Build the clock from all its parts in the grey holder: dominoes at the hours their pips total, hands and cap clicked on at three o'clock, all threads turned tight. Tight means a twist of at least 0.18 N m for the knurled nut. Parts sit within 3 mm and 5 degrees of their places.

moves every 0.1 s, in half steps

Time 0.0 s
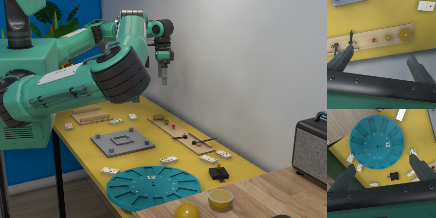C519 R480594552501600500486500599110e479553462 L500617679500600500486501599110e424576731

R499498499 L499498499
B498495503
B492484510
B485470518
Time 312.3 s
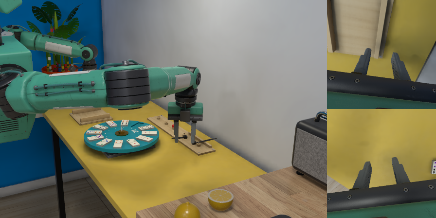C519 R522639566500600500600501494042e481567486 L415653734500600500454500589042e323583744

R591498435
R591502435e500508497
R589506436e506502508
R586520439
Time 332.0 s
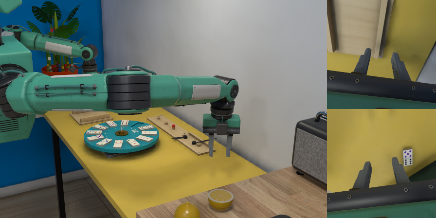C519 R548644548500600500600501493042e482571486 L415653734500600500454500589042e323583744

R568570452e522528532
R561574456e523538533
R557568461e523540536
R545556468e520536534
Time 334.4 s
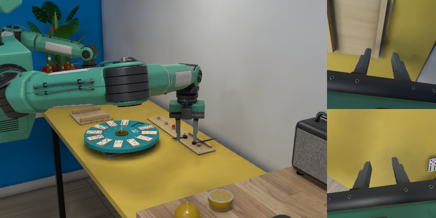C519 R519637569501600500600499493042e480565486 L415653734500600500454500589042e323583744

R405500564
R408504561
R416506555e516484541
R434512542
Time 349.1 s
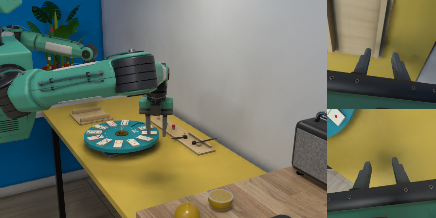C519 R496640584500600500600500493042e485562496 L415653734500600500454500589042e323584744

R499498499
R503498497
R520494485
R543492469e493502482
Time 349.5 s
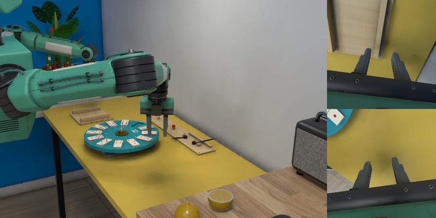C519 R498640583500600500600500493042e484562495 L415654734500600500454500589042e323584744

R567494451e488508469
R584496439e487510468
R591498435
R592498436
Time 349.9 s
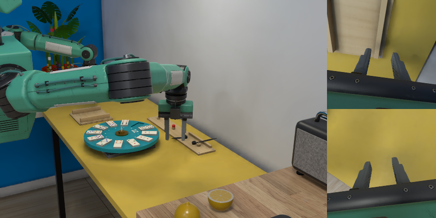C519 R514639572499600500600501493042e481564488 L415653734500600500454500589042e323583744

R592498436
R591498435500500497500
R591500435e501508499
R589506436e504508504
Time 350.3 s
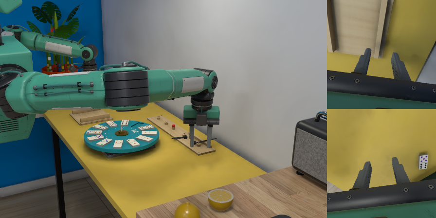C519 R534639558500600500600500493042e480567484 L415653734500600500454500589042e323583744

R586520439e512514514
R584540442e516520521
R575558448
R568570452
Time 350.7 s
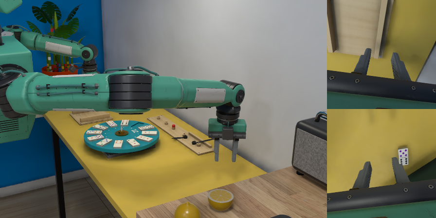C519 R552647545499600500600501493042e483571487 L415653734500600500454500589042e323583744

R563572455
R557568461
R545556471
R531540480
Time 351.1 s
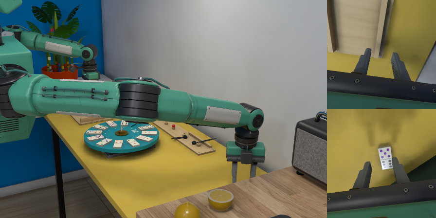C519 R563660537499600500600501493042e487579493 L415653734500600500454500589042e323583744

R515518490
hold
hold
R497498500
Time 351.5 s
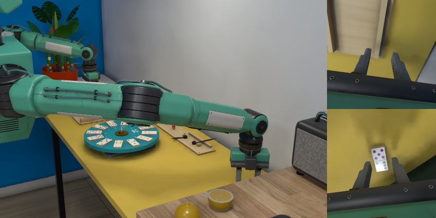C519 R566664535500600500600500493042e488581495 L415653734500600500454500589042e323583744

hold
hold
R482478510
R465454522
R448432534e485460478
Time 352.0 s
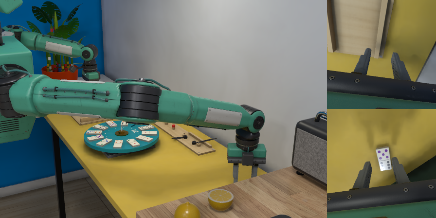C519 R563660538500600500600500493042e486578492 L415653734500600500454500589042e323583744

R437420539
R432416545
R430420547
R423436551
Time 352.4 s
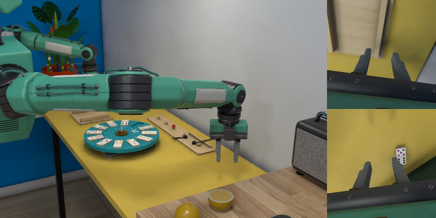C519 R550643547501600500600499493042e482570486 L415653734500600500454500589042e323583744

R415452557
R408474561e494482497
R404488563e499484504
R402498564e504488513
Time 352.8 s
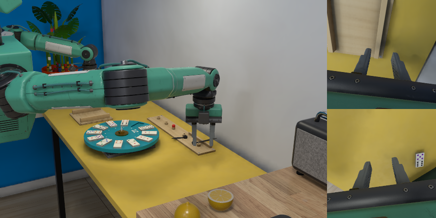C519 R531637560501600500600499493042e480566484 L415653734500600500454500589042e323583744

R405500564e507486518
R404500566e510486524
R404498563e513486532
R408502561e515486536
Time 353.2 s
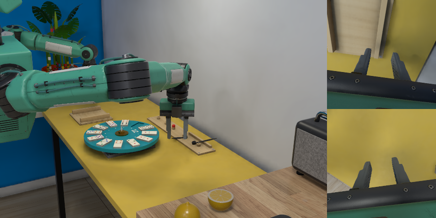C519 R511637574501600500600499493042e481563488 L415653734500600500454500589042e323583744

R415506557e516486541
R434512542
R457514528
R478512512
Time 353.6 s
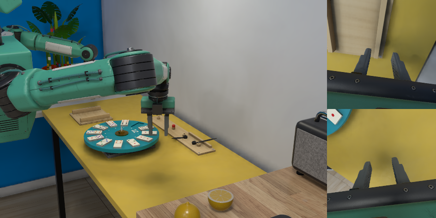C519 R497639584501600500600499493042e484561495 L415654734500600500454500589042e323583744

hold
hold
R499498499
R503498497
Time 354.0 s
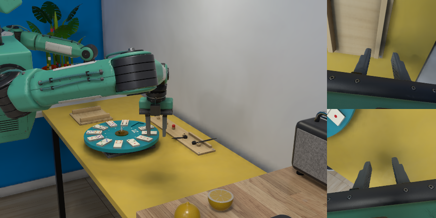C519 R496640584501600500600499493042e484561496 L415653734500600500454500589042e323583744

R521494484
R542492468
R567494451
R584496439e488512469
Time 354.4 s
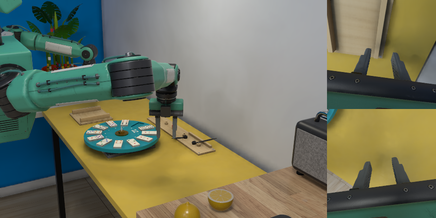C519 R507639577500600500600500493042e483563491 L415653734500600500454500589042e323583744

R591498435e488510472
R592498436
R592498436
R592498436
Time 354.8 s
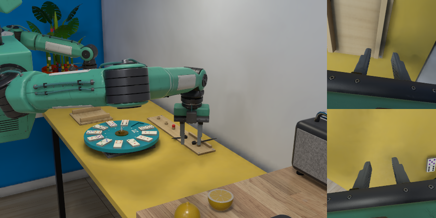C519 R527639563500600500600500493042e480566485 L415653734500600500454500589042e323583744

R591500435
R589504436e506504508
R586522439
R582538443
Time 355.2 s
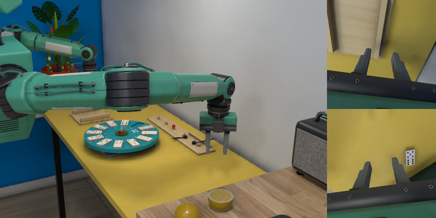C519 R546642550500600500600500493042e481568485 L415653734500600500454500589042e323583744

R575558448
R568570452
R563574455
R557568461
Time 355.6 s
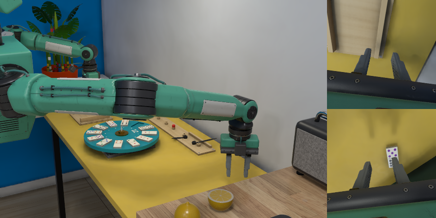C519 R561657539499600500600501493042e485575490 L415653734500600500454500589042e323583744

R545554471
R531540480
R515520490
hold
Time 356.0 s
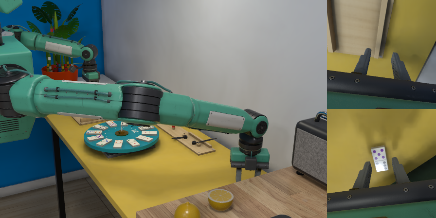C519 R566664535500600500600500493042e488581495 L415653734500600500454500589042e323583744

hold
hold
R499498499
hold
R490488504
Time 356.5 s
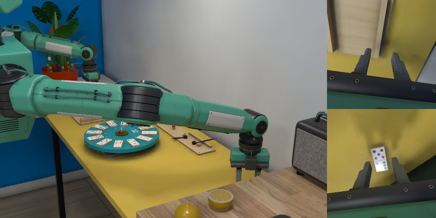C519 R566664535500600500600500493042e488581495 L415653734500600500454500589042e323583744

R473468516
R457444528e487466479
R443426537e484458476
R436418544e483458478
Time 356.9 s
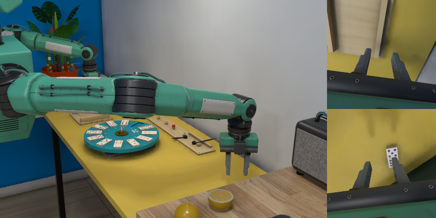C519 R557652542501600500600499493042e485574490 L415653734500600500454500589042e323583744

R432416545
R426426548
R418442554
R411464558
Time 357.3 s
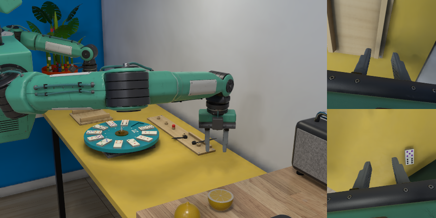C519 R541638553501600500600499493042e481568485 L415653734500600500454500589042e323583744

R406482563e499484504
R405494564e502484510
R404498566e506484517
R402500564
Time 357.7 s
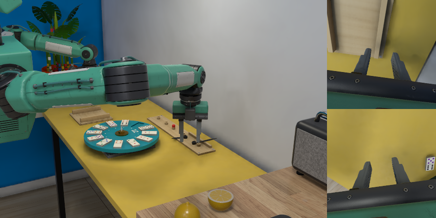C519 R521637567501600500600499493042e480565485 L415653734500600500454500589042e323583744

R404500563
R405502561
R409504560
R425508550e515484539
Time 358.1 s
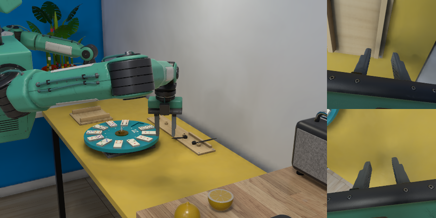C519 R502638580501600500600499493042e483562491 L415653734500600500454500589042e323583744

R446514536
R466514520
hold
hold
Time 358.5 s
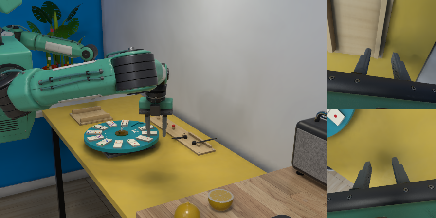C519 R496640584501600500600499493042e484561496 L415653734500600500454500589042e323583744

hold
R499498499
R511496491
R531494477
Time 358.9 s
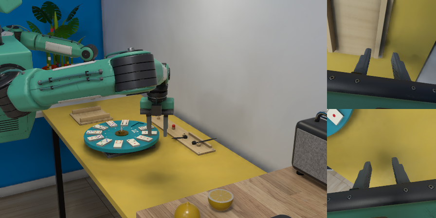C519 R498640583501600500600499493042e484561495 L415654734500600500454500589042e323583744

R556492459
R575494445
R588498437e488514469
R592500436e490510476
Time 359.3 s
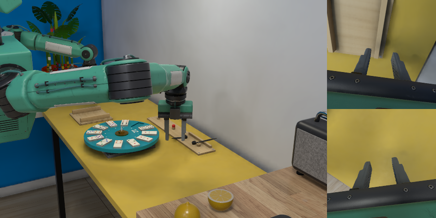C519 R515639572500600500600500493042e482564488 L415653734500600500454500589042e323583744

R593498434e493510482
R591496435e497512489
R591498435e500512494
R592502436e504514501
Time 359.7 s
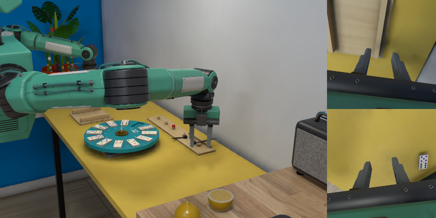C519 R534639558500600500600500493042e480566485 L415653734500600500454500589042e323583744

R589514439e510512513
R585530440
R578548445
R571564449
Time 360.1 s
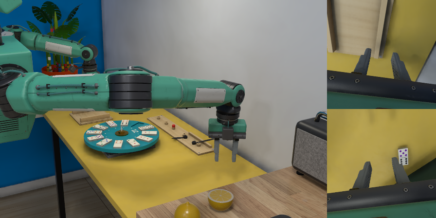C519 R552647545499600500600501493042e482570487 L415653734500600500454500589042e323583744

R566572455
R560574458
R550564465
R539548474
